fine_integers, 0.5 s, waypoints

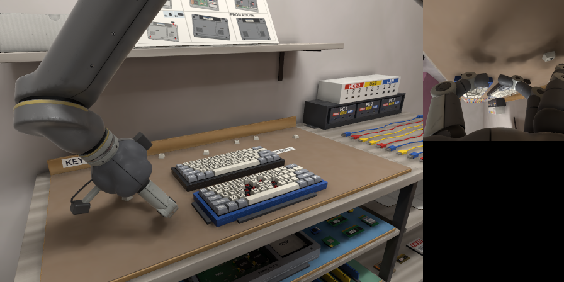R 595 54 45, -2 -58 -82, 98 -16 8, 17, tips 0 -21 158, 30 124 158, 0 19 160, -30 122 159. Base. Camera 203 349 352, 61 -71 -35, -76 -65 -2
59523,5394,4531,20228,16777,-5591,1690,0,-2130,15754,3034,12417,15754,0,1890,15993,-3034,12216,15928,0,0,0

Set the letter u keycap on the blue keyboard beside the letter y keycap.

68203,6287,4640,20155,22891,-1767,1745,0,-2171,15752,3034,12441,15737,0,1872,15945,-3034,12529,15621,8,0,2
